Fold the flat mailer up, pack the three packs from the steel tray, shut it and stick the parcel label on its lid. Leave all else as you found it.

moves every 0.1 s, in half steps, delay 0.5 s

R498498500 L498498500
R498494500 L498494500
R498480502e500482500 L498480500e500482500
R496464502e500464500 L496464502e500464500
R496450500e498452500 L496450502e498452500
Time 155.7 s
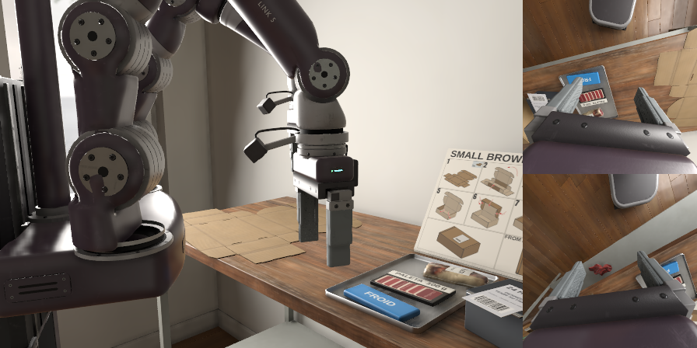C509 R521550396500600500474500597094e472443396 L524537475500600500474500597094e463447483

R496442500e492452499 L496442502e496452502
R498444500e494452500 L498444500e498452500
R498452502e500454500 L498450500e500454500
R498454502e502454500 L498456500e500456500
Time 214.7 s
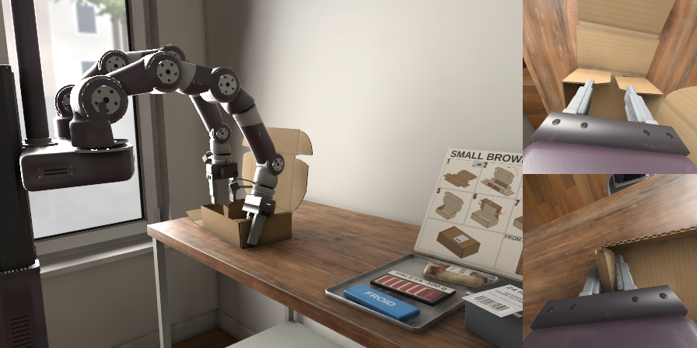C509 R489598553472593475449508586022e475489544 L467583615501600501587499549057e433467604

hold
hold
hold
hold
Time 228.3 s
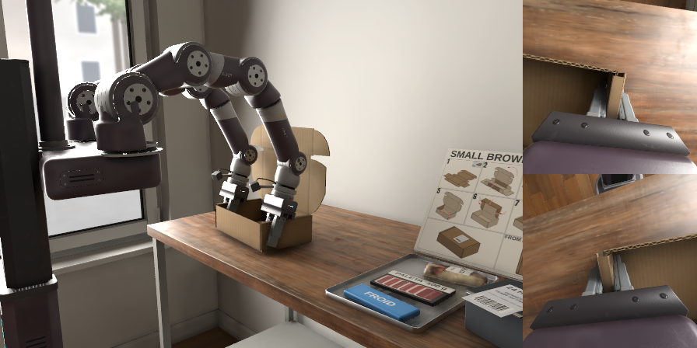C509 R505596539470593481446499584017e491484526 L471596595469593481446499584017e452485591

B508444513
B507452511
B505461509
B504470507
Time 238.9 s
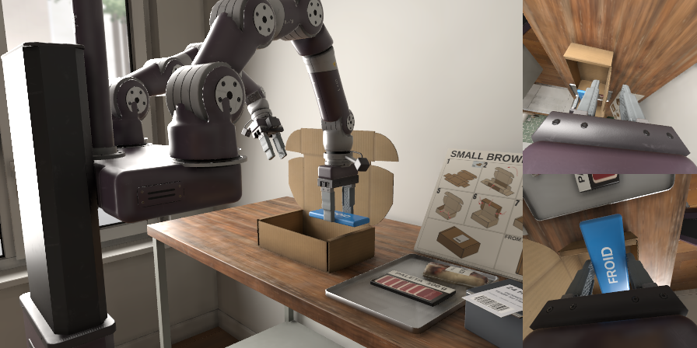C509 R545572518501600499422500437058e519457486 L513544602531585456578503562039e460468574

hold
hold
R499498497502500501500
hold
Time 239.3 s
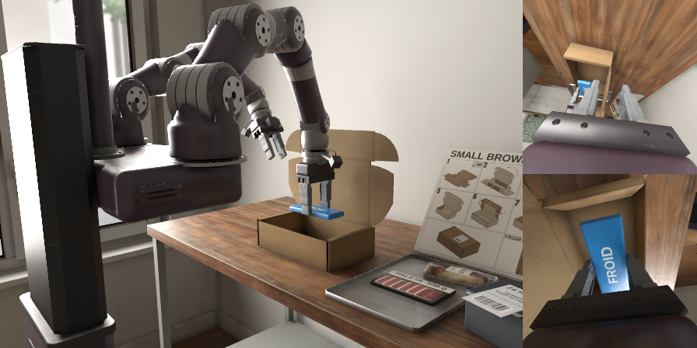C509 R533573537501600499422500437058e511463497 L513544602531585456578503562039e460468574

hold
R501536498
R502572496
R500592496
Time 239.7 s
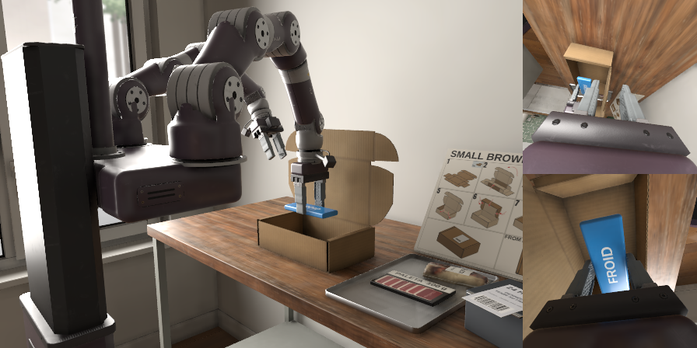C509 R531573540501600500422500437058e510464498 L513544602531585456578503562039e460468573

R501586498
R499576497
R499562497
R499542497
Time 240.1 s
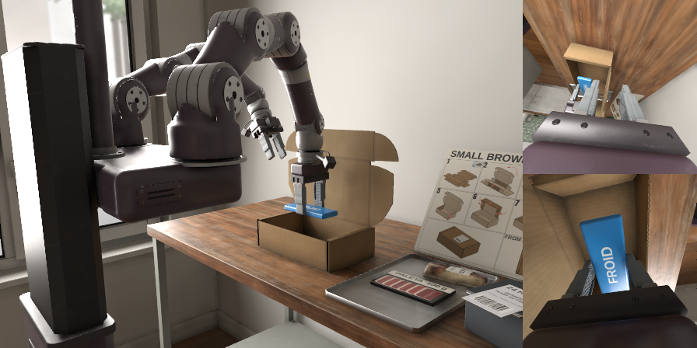C509 R531575541500600500422501437058e510466499 L513544602531585456578503562039e460468574

R499526497500500500514
R499512497
hold
hold
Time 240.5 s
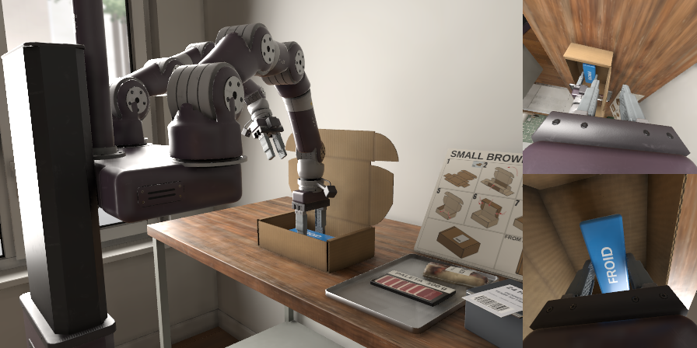C509 R532593541500600500422500437058e513480503 L513544602531585456578504562039e460468574

hold
hold
hold
hold
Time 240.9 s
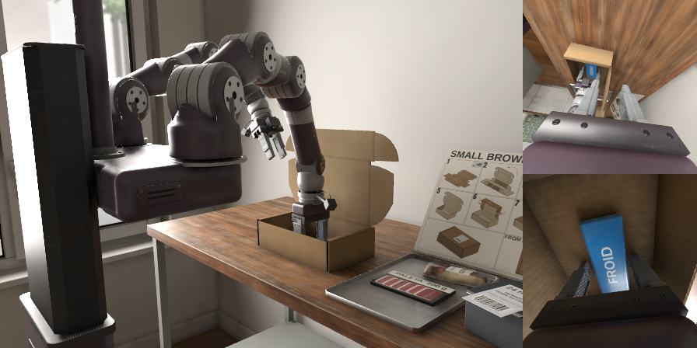C509 R531600541500600500422500437072e513486504 L513544602531585456578503562039e460468574

R502498496
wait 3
R499472497
R499444497
R499416497
R498406495500502500522
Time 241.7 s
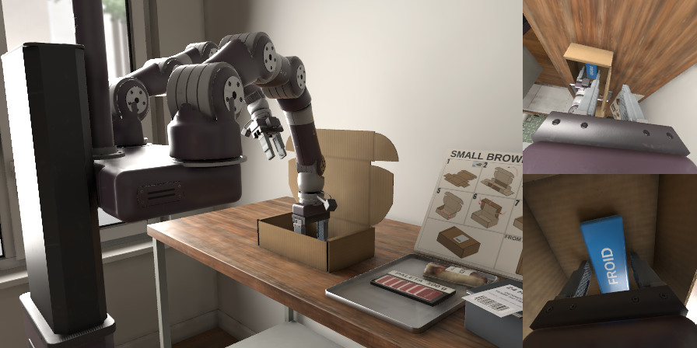C509 R532600540500600500422500437072e513487504 L513544602531585456578504562039e460468574

R510416481
R525438461
R543464437
R554486420
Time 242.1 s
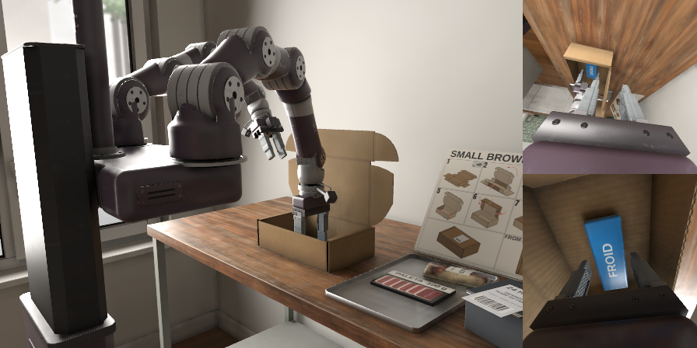C509 R532593540500600500422500437072e513482503 L513544602531585456578504562039e460468574

R559496411
R559496411
R559496411
R559498411
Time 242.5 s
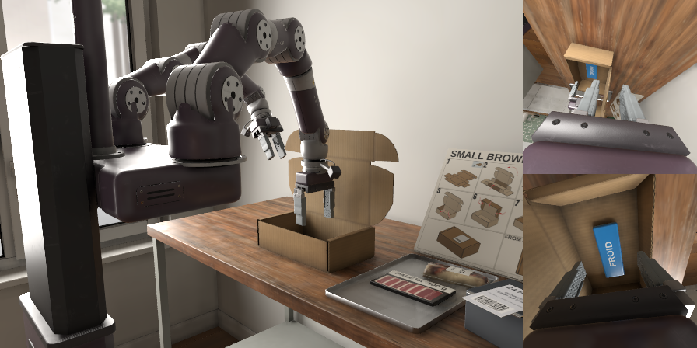C509 R535578535500600501422501438094e513467498 L513544602531585456578504562039e460468574

R560498410
R560498410
R561498412
R561500412
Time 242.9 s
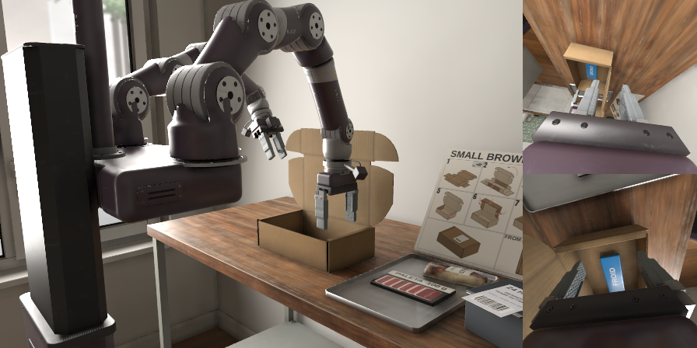C509 R547577518500600501422500438094e521462488 L513544602531585456578504562039e460468574

R560508414
R560516414499498497500
R560526417
R555530423
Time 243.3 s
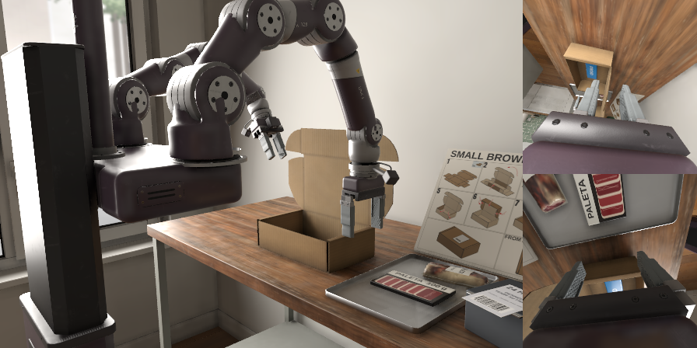C509 R560577500499600500422500438094e529461478 L513544602531585456578504562039e460468574

R535520451
R513506480
R502500496
hold
